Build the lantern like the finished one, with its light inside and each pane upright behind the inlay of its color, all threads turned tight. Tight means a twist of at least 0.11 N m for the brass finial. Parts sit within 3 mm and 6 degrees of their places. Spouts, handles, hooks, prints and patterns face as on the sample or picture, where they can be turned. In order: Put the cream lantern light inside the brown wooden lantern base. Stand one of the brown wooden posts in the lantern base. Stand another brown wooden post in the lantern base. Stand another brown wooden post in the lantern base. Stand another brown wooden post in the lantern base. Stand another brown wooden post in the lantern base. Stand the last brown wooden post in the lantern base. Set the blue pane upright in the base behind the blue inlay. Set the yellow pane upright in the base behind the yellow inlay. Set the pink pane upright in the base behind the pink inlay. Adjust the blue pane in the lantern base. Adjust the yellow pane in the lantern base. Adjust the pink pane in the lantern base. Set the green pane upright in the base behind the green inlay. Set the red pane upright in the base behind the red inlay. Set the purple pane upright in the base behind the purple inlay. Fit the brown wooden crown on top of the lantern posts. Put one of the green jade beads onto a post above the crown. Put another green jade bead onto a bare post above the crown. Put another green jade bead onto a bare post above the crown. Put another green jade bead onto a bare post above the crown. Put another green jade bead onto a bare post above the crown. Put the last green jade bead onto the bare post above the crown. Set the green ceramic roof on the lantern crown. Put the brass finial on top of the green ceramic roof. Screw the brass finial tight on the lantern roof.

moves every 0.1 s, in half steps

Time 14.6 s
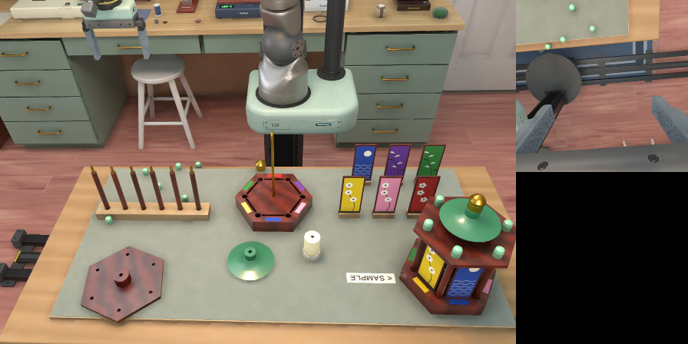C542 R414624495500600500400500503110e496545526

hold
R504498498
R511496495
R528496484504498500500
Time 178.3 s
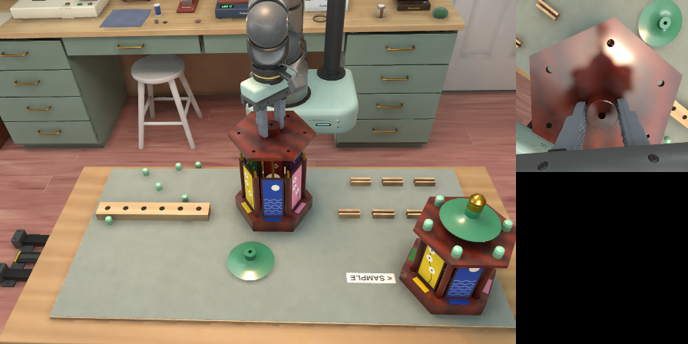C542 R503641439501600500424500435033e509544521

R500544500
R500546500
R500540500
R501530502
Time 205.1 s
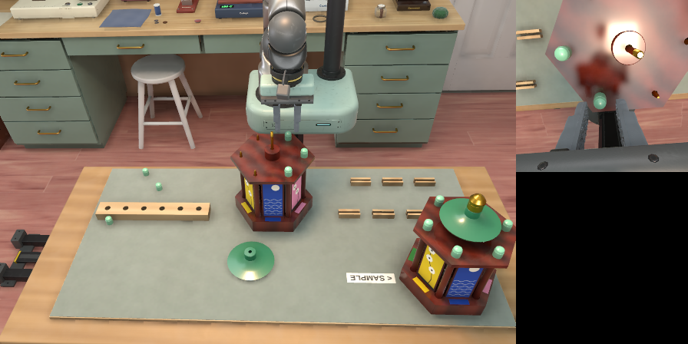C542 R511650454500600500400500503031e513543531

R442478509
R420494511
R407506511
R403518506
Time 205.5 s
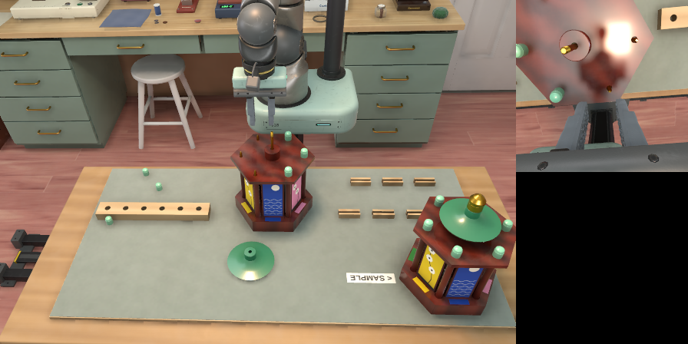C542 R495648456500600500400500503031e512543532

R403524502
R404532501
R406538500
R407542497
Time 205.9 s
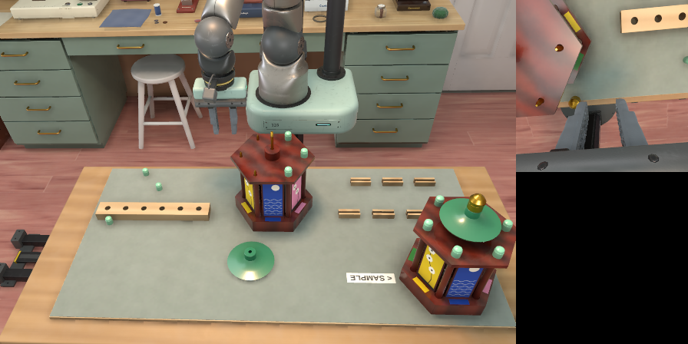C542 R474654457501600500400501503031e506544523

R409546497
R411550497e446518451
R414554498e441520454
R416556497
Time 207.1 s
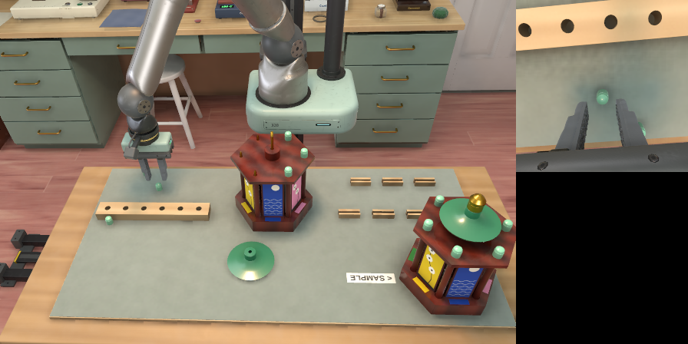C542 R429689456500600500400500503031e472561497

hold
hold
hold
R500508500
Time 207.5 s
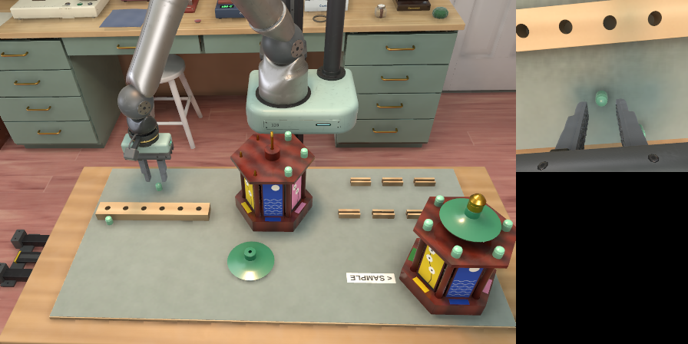C542 R429689456500600500400500503031e472562496

R502518499
R502528499
R502534499
R500526500
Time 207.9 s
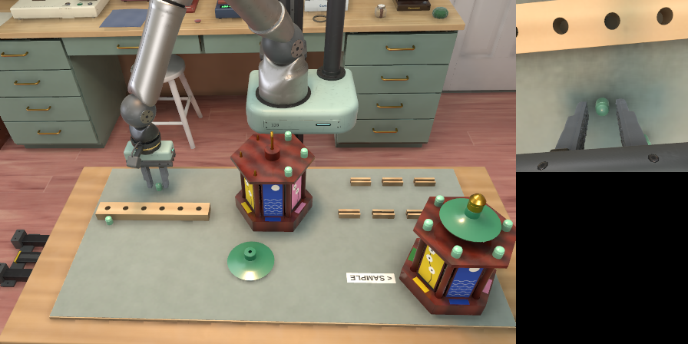C542 R429696456500600500400500503031e469564494

R500516500
hold
hold
R500500500501500502469
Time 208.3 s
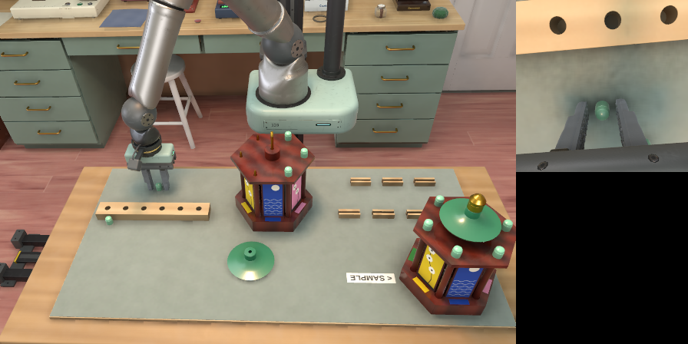C542 R429697456500600500400500503031e468565493

hold
R500500500500500500500
hold
R500498500
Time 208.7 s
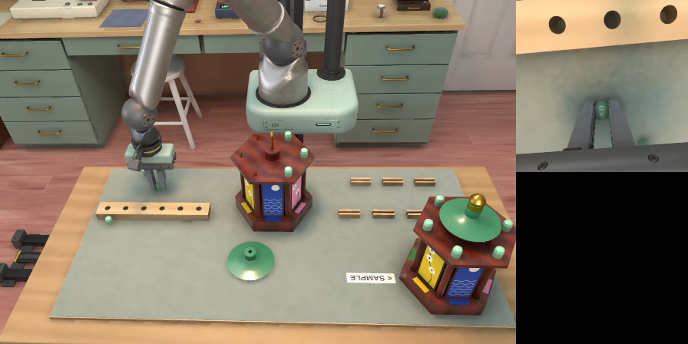C542 R429697456500600500400500503015e469565493

R500492500
R502486499
R512472492
R525460483
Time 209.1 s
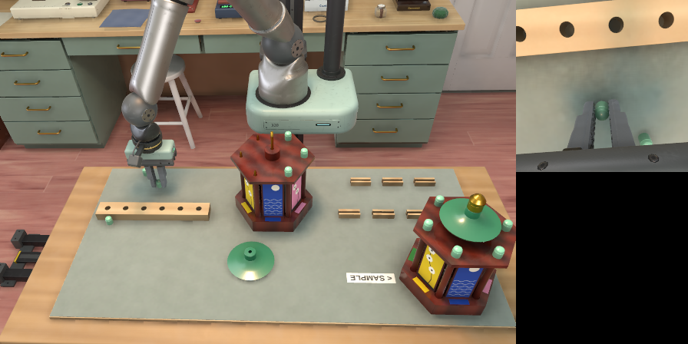C542 R431692455500600500400500503015e471563494

R544450471
R558444460
R569440454
R575438453
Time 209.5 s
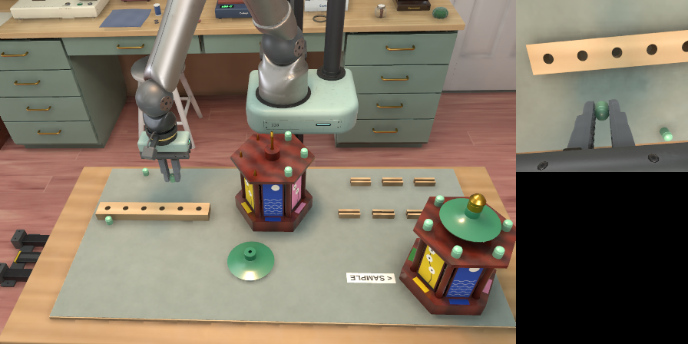C542 R444680446499600500400499503015e482557496

R576434455
R577430457
R577430461
R578430463
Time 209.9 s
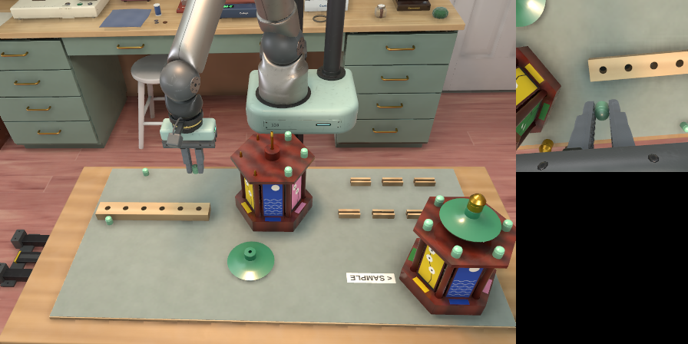C542 R462664437499600500400499503015e493552501

R579432465
R583438465
R588448467
R590460466
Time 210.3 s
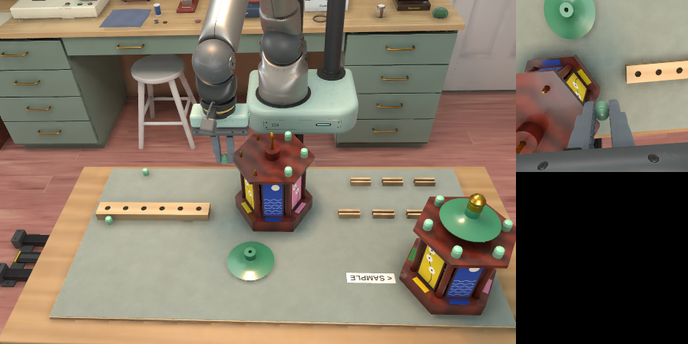C542 R481651429499600500400499503015e502549505

R583480469
R570498474
R546508484
R524508490
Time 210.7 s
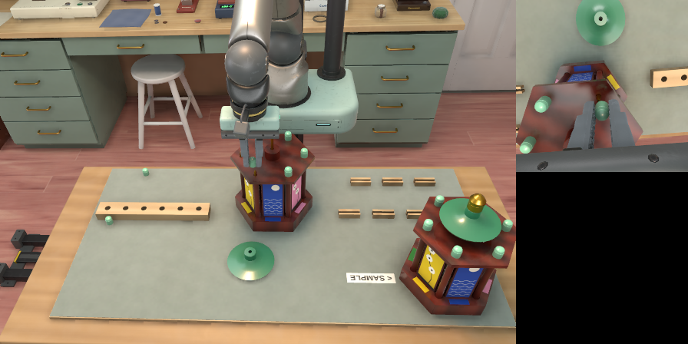C542 R494651424499600500400499503015e505549504

R509506496
hold
hold
hold
R498506501
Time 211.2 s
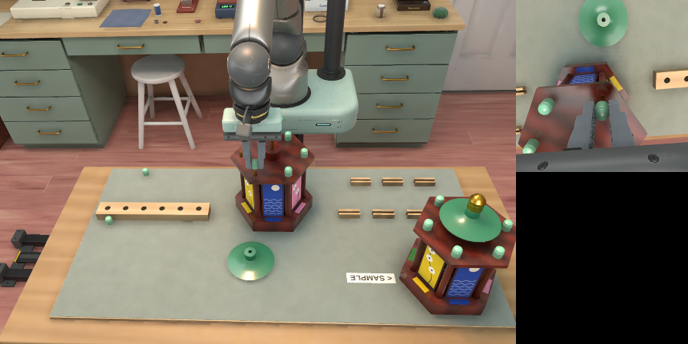C542 R494651424500600500400500503015e505549503

R498512501
R498518501502500499500
R500520500
R500518500
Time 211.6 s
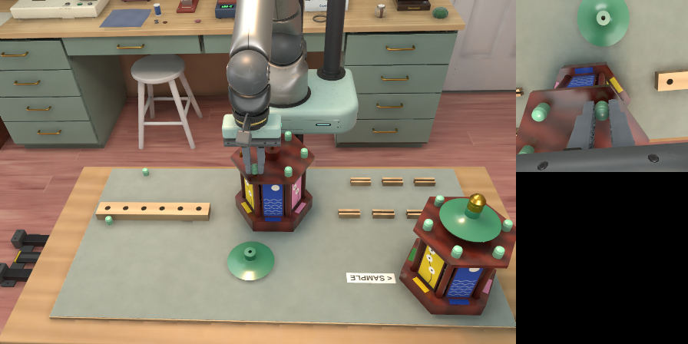C542 R494655424500600501400500503015e505550501

R500514500
hold
R500502500
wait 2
R500500500500500500515
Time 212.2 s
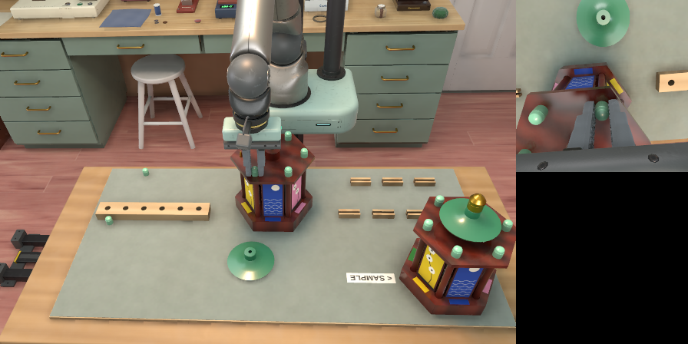C542 R494656424500600501400500503015e505550500

hold
hold
hold
R500494500
R500486500
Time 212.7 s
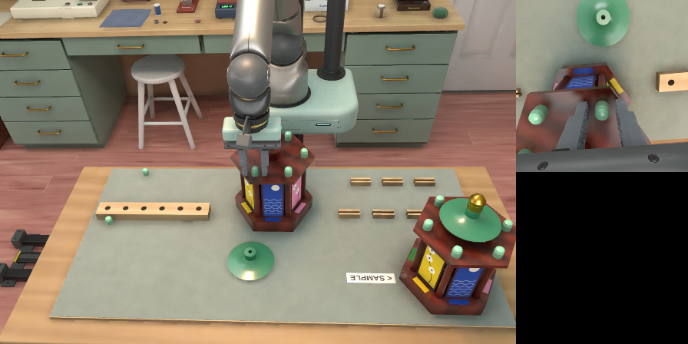C542 R494656424500600501400500503030e505550500

R498472501
R496460504
R483460515
R465474529
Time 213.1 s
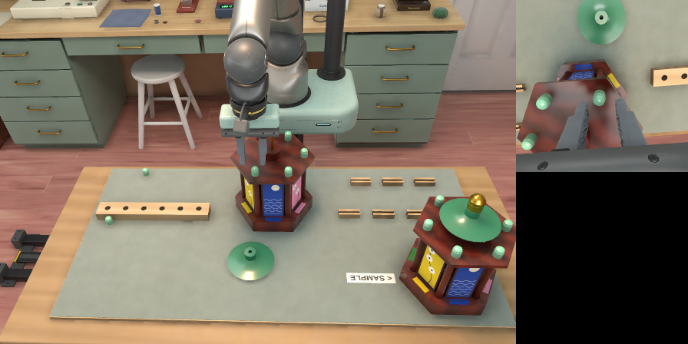C542 R492649426500600500400500503030e505548505

R446492543
R431510555
R421520560
R419528561
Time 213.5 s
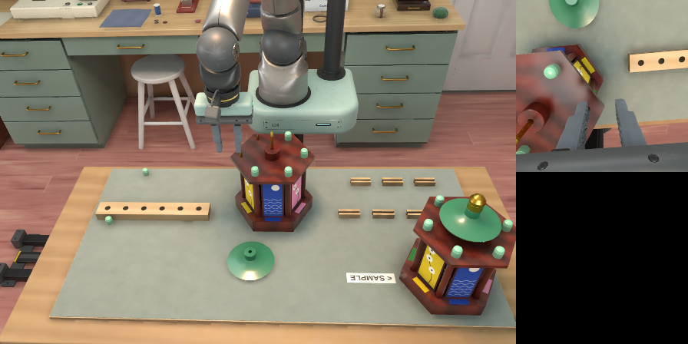C542 R478650437500600500400500503030e503547511

R421534560
R420540558
R419542557
R420544554
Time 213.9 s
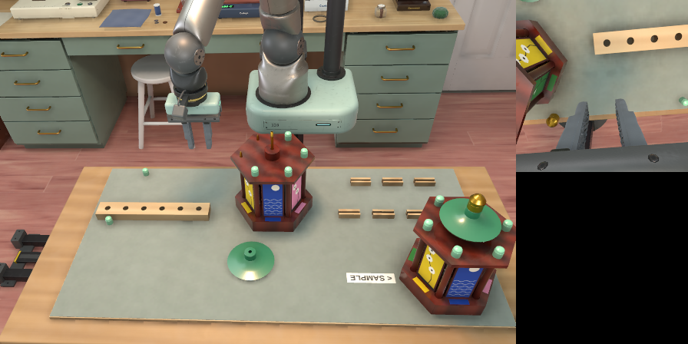C542 R460658450500600500400500503030e499547512

R420546549
R419550548
R420552545
R420554540
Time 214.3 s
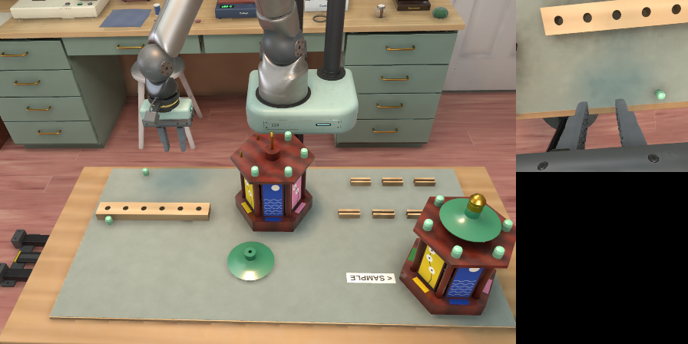C542 R442669461500600500400500503030e490550508

R420556536498500501500
R419558534
R426558531
R437556522
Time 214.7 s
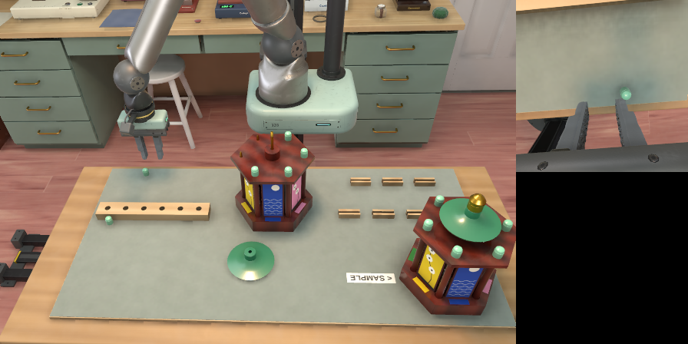C542 R425682468501600500400501503030e475557503

R454544514
R473530509
R488516504
hold
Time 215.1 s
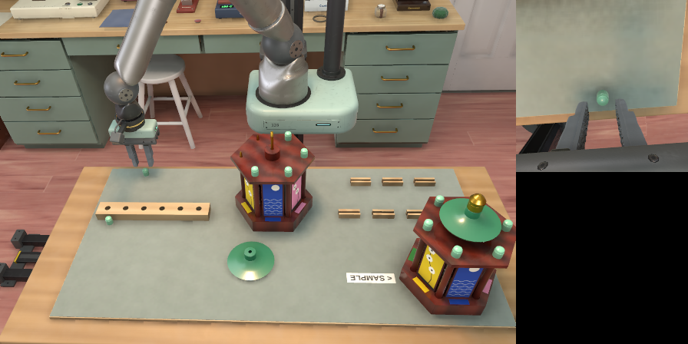C542 R418689471500600500400500503030e468562500

hold
hold
hold
R500508500
R500518500
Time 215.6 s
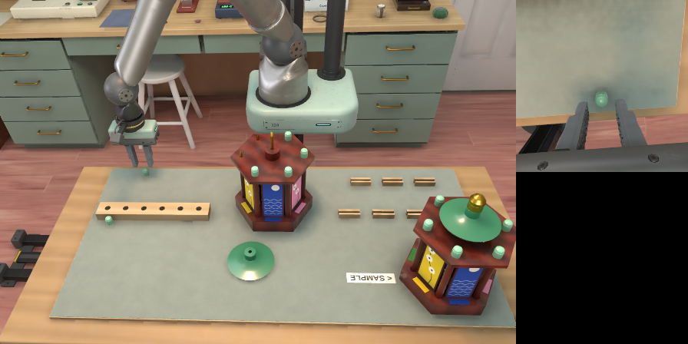C542 R418690471500600500400500503030e468562500

R502528499
R502532499
R500526500
R500516500
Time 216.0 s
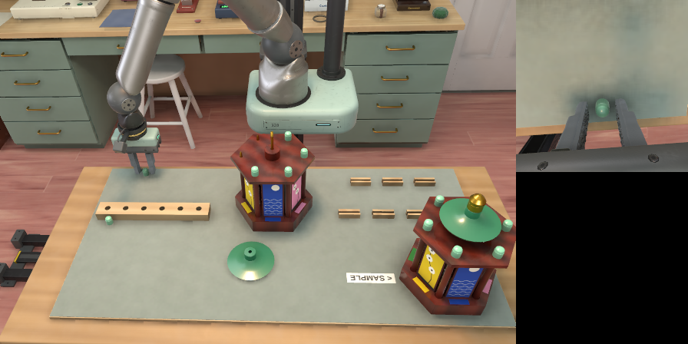C542 R418696471500600500400500503030e465565498

R500506500
hold
R500500500500500500470
hold
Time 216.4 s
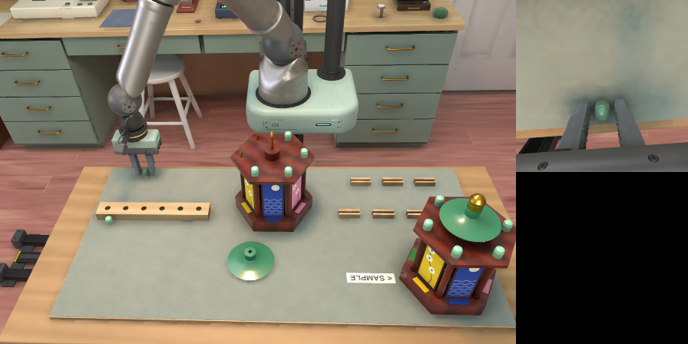C542 R418697471500600500400500503015e464565498

hold
hold
R500498500
R500494500
R503486501
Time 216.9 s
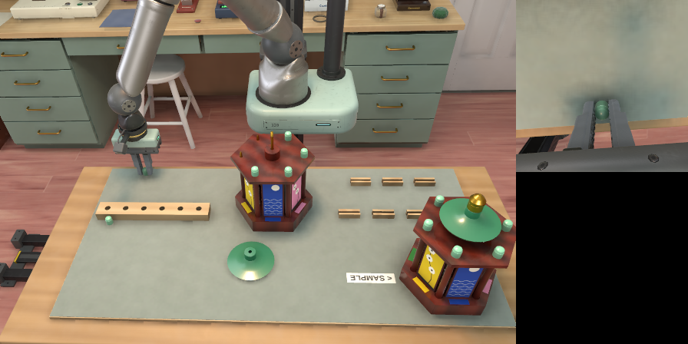C542 R418696470500600500400500503015e465565498

R513474500
R526462498
R547454496
R569450494
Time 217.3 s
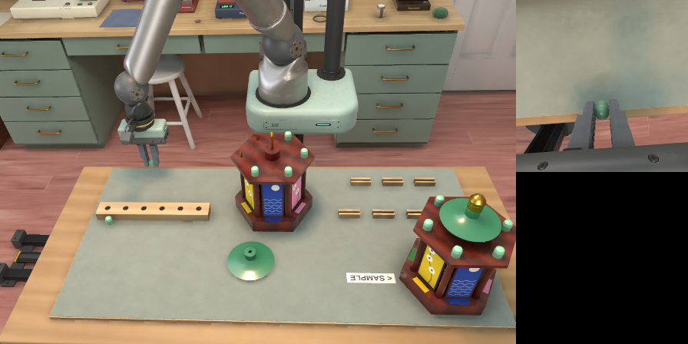C542 R426687470500600500400500503015e472559501

R582448490
R588448487
R591446486502500499500
R590446484
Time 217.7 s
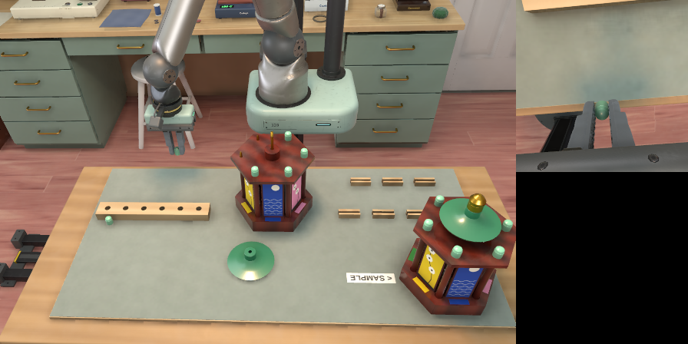C542 R445675467499600500400499503015e488550508

R587444481
R586444479
R587444477
R586444475
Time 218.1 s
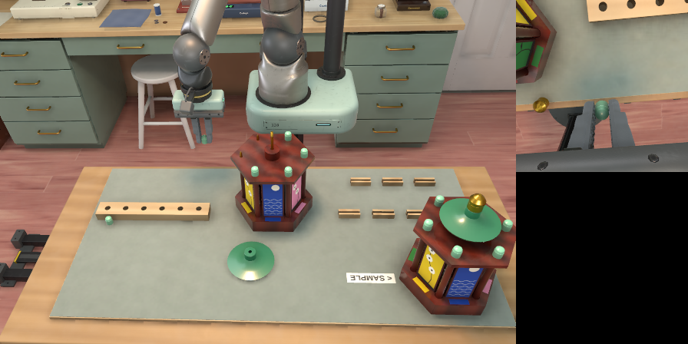C542 R465663462499600500400499503015e501545518

R586444475
R586446475
R588452476
R588462478
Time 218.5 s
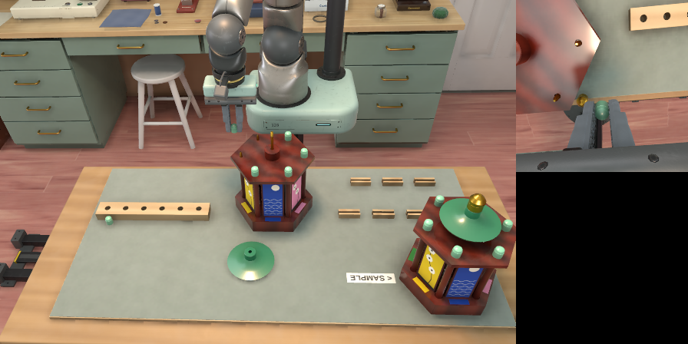C542 R484651457499600500400499503015e509543528

R574478483
R556496487
R534506492
R516508496
